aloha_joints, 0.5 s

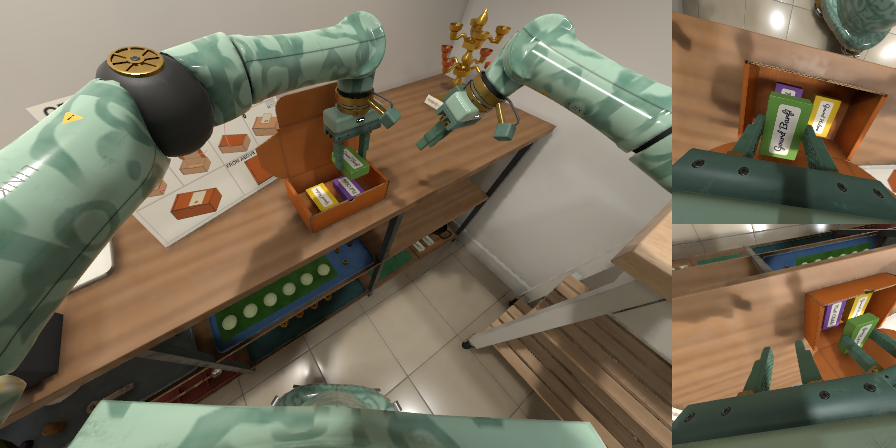R joints 98 39 -76 74 125 -89 22, 657 -193 136, 19 44 -88, -62 75 24, 31. L joints 111 -5 -102 45 137 -104 115, 620 -17 112, 0 -1 -100, -54 84 -1, 52. Torso joints 221. Base. Head 2 54. Camera 192 2 444, 59 2 -81, 3 -100 0
[1.936, -0.095, -1.783, 0.785, 2.392, -1.812, 2.002, 0.47, 1.711, 0.683, -1.332, 1.285, 2.178, -1.556, 0.384, 0.28, 0.221, 0.000, 0.000, 0.000, 0.035, 0.942]

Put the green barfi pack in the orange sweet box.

[1.829, -0.105, -1.801, 0.768, 2.283, -1.710, 1.953, 0.42, 1.711, 0.684, -1.332, 1.286, 2.178, -1.555, 0.385, 0.28, 0.221, 0.000, 0.000, 0.000, 0.033, 0.942]
